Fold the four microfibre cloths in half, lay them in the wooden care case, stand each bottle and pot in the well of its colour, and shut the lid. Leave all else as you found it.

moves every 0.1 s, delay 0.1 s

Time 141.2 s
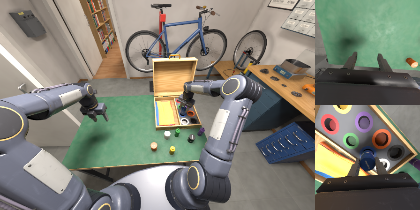C548 R556660382500600501576500434041e575557319 L420631338500600500600500507058e429535269 E488548

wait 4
R499499499
hold
hold
hold
R500500499
R501501498
R501503498
R501504498
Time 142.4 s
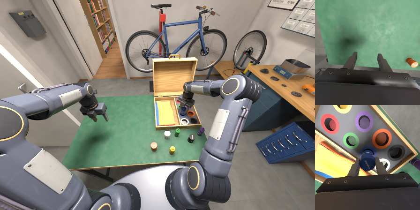C548 R556660382500600501575500434041e575557319 L420631338500600500600500507058e429535269 E488548

R500506499
R500508499
R500510499
R500511498
R500510499
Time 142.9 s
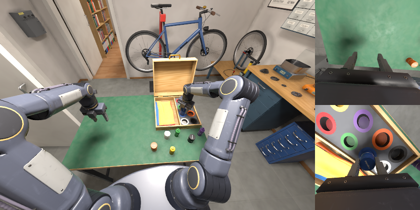C548 R556665381500600501575500434041e575559322 L420631338500600500600500507058e429535269 E488548

R500509499
R500506499
R500504499
hold
hold
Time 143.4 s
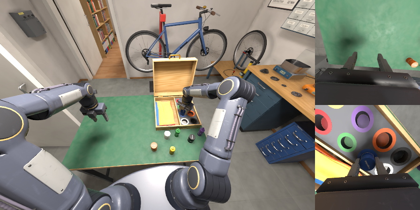C548 R556669382500600501576501434041e575560323 L420631338500600500600500507058e429535269 E488548

hold
R500501499500500500510
hold
hold
hold
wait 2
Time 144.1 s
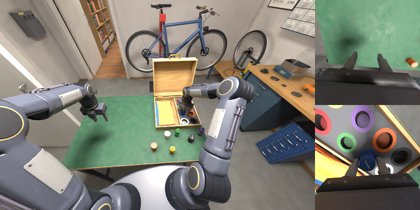C548 R556669381500600500576500434051e575561323 L420631338500600500600500507058e429535269 E488548

hold
hold
R500491499
R500483499
R500477499
R498476498499501500500
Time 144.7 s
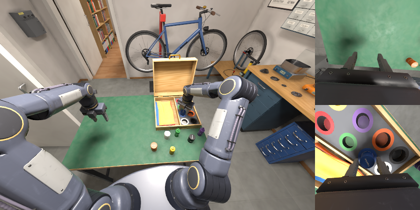C548 R556664381500600501575500434051e575558321 L420631338500600500600500507058e429535269 E488548

R492475493
R484477486500500500500
R476479478e496485485
R469483472
R469489470
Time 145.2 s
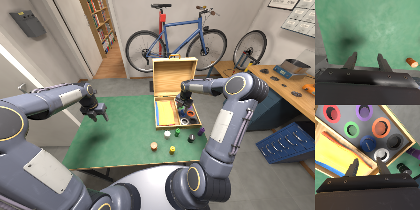C548 R546652373500600500575500434051e573549313 L420631338500600500600500507058e429535269 E488548

R471494471
R473498471
R473499470
R474499469
R475500469
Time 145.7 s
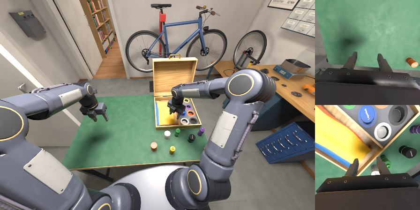C548 R531651357500600500575500434051e568543307 L420631338500600500600500507058e429535269 E488548

R475500468
R474500467
R476501468
R476501468
R476501467
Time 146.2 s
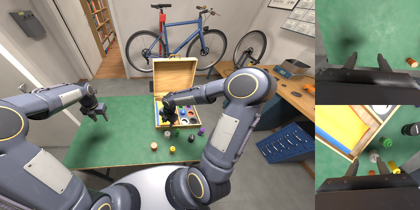C548 R517651340500600500575500434051e563540303 L420631338500600500600500507058e429535269 E488548

R477501468
R478501469e491498500
R479502470
R479506471
R480510474
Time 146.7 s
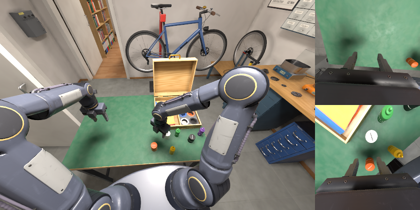C548 R505653324500600501575500434051e556538303 L420631338500600500600500507058e429535270 E488548

R484514477
R488517481
R491516485
R493512489
R496507493
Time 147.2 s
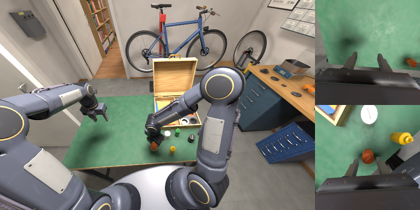C548 R499661315500600500575500434051e545540306 L420631338500600500600500507058e429535270 E488548

hold
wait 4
R501500500
hold
hold
R501499499
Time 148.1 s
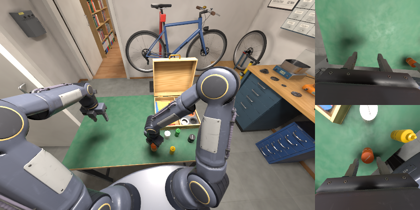C548 R499662315500600500575500434051e545540306 L420631338500600500600500507058e429535270 E488548

hold
R501500499
R500505499
R500511499
R501514498
R501515498500500501500
R501513499
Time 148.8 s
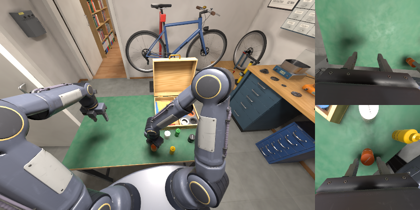C548 R499667314500600500575500434051e540542309 L420631338500600500600500507058e429535270 E488548

R501511499
R500508499500500500500
R500505499
hold
R501500499
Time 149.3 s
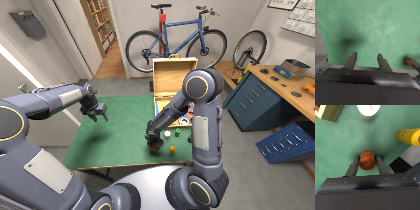C548 R499671314500600500575500434051e537544311 L420631338500600500600500507058e429535270 E488548

hold
hold
R500500499500500500497
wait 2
R501499499
hold
R501499499500500500497
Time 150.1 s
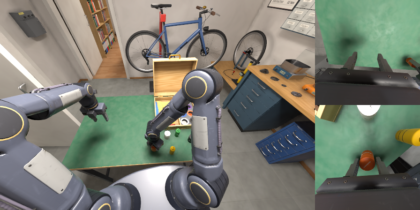C548 R499672314500600500575500434048e537544311 L420631338500600500600500507058e429535270 E488548

hold
R500500500500500500497
hold
R501500499500500500497
hold
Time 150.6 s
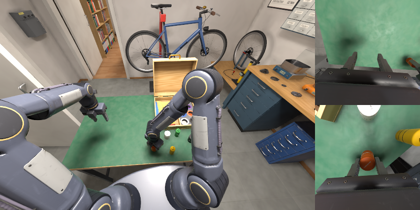C548 R499672314500600500575500434041e537544311 L420631338500600500600500507058e429535270 E488548

hold
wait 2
R501491499
R501483499
R500477500
R500474501
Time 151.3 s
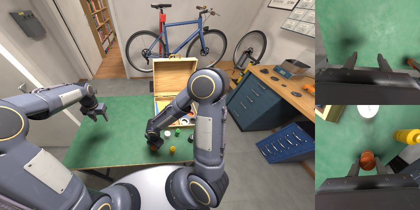C548 R499666314500600500575500434041e542542308 L420631338500600500600500507058e429535270 E488548

R501472505
R503474511
R507476523
R511479535e522502501
R515486538
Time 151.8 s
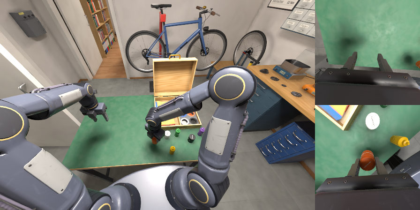C548 R501652324500600500575500434041e554539304 L420631338500600500600500507058e429535270 E488548

R517492536
R520495534
R522497534
R525497533
R528498533
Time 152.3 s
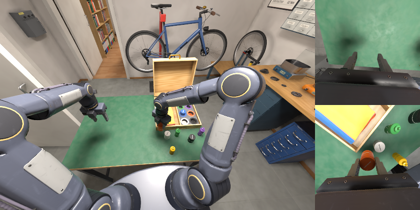C548 R512649343500600499575500434041e561541306 L420631338500600500600500507058e429535270 E488548

R530498532
R530498528
R530498526
R532499525
R533500523501500499500
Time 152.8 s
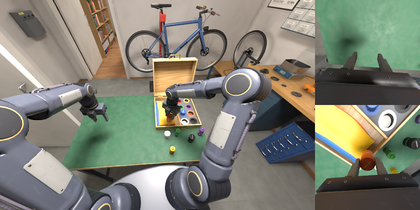C548 R528649359499600499575500434041e567544309 L420631338500600500600500507058e429535269 E488548

R536500523e514508505
R538499522
R538499521
R539500520
R539501519
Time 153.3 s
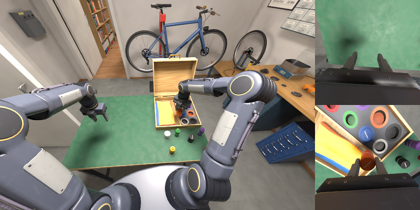C548 R548649372500600500575500434041e574548311 L420631338500600500600500507058e429535269 E488548

R538501517
R535501515
R532502513
R527505511
R522512509
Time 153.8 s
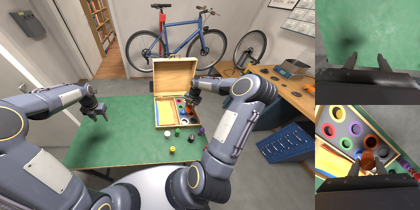C548 R567651380500600500575500434041e579553313 L420631338500600500600500507058e429535269 E488548

R518518506
R513519503
R509515502
R504508501
hold
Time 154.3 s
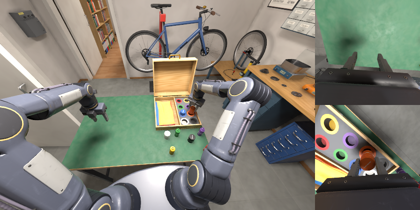C548 R573660383500600500575500434041e581558317 L419631338500600500600500507058e429535269 E488548

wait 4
R499498499
hold
hold
hold
R499500498
R499502498
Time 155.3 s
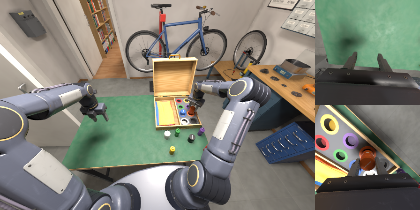C548 R573659383500600500575500434041e581558317 L420631338500600500600500507058e429535269 E488548

R500503499
R500504499
R500506499
R500508498e504506503
R500510498
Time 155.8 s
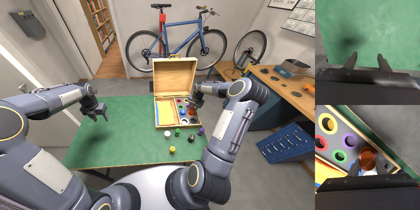C548 R573662383500600500575500434041e582559318 L420631338500600500600500507058e429535269 E488548

R500511499
R500510499
R500508499
R500506499
R499503499
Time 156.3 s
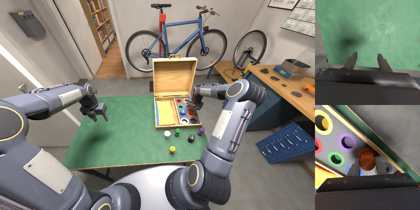C548 R573668382500600500575500434041e583562320 L420631338500600500600500507058e429535269 E488548

hold
R499500499
hold
hold
R500500499500500500510
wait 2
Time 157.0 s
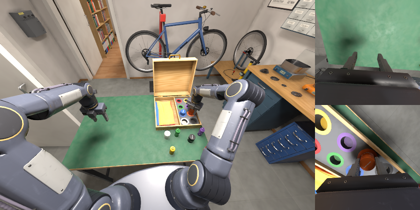C548 R573669383500600500575500434048e583562321 L420631338500600500600500507058e429535269 E488548

hold
hold
hold
R500491499
R499483499
R499477499
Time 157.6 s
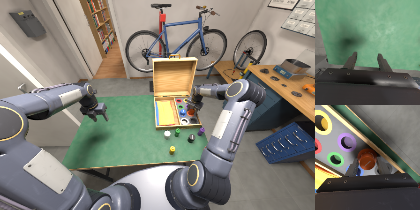C548 R573665382500600500575500434051e582561319 L420631338500600500600500507058e429535269 E488548

R498475497
R491475492
R482477486
R472481480
R466485475
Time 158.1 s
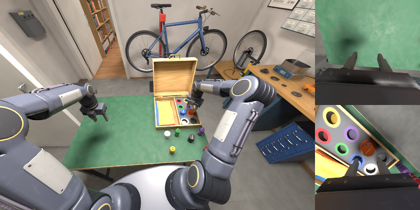C548 R566653377500600500575500434051e579552312 L419631338500600500600500507058e429535269 E488548

R466491473
R468495474
R468498475
R467499476
R467499475e494494495
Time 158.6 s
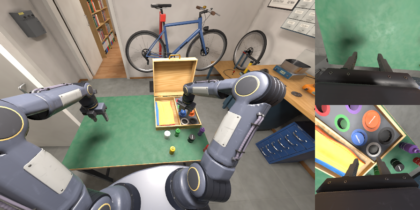C548 R547651364501600500575500434051e574545307 L420631338500600500600500507058e429535269 E488548

R467499474
R468500474
R468499473
R472499474
R476500474
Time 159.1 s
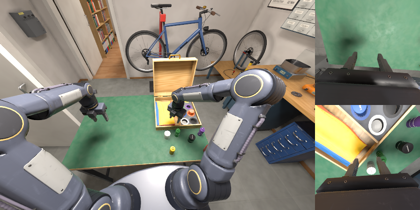C548 R531651350501600500575500434051e569542304 L420631338500600500600500507058e429535270 E488548

R479503474500500501500
R483506476
R487514478
R491521481
R494522484
